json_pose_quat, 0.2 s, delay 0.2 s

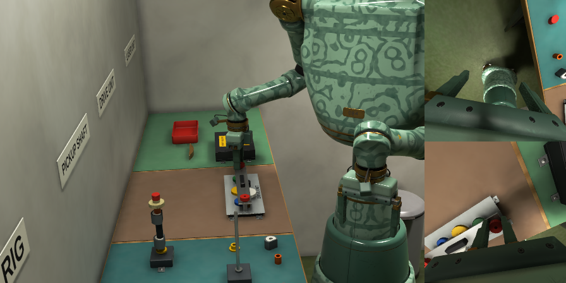R 123 -386 60, 1 0 -100, -96 -28 -1, 26. L 388 136 125, 0 0 -100, 0 -100 0, 110. Base. Camera 1496 510 808, -75 -54 -38, -57 82 -6
{"right": {"position": [0.123, -0.386, 0.060], "rotation": [0.003, -0.800, 0.599, -0.006], "gripper": 0.026}, "left": {"position": [0.388, 0.136, 0.125], "rotation": [0.000, -1.000, 0.000, 0.000], "gripper": 0.110}, "base": [0.000, 0.000, 0.000]}

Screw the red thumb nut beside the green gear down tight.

{"right": {"position": [0.121, -0.382, 0.059], "rotation": [0.006, -0.694, 0.720, 0.002], "gripper": 0.000}}
